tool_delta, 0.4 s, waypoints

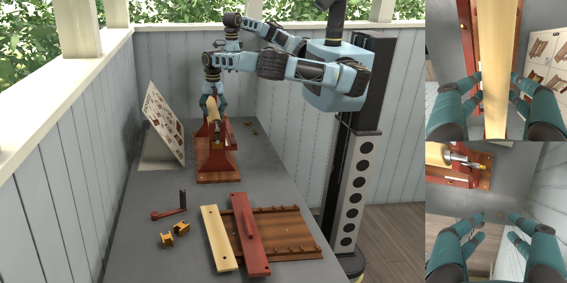R 88 384 1596, 0 100 0, -26 0 96, 39, tips 19 -28 130, 19 28 131, -19 28 131, -19 -28 131. L 1 498 1309, 0 100 0, -100 0 -9, 36, tips 19 26 130, 19 -26 131, -19 -26 131, -19 26 131. Base. Camera 705, 0 44 90, 100 0 0

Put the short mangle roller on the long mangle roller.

R499500500500500500501t500500500i500500500m500500500r500499500 L500499507500500500485t500482494i500531486m500531486r500470486 B500500500
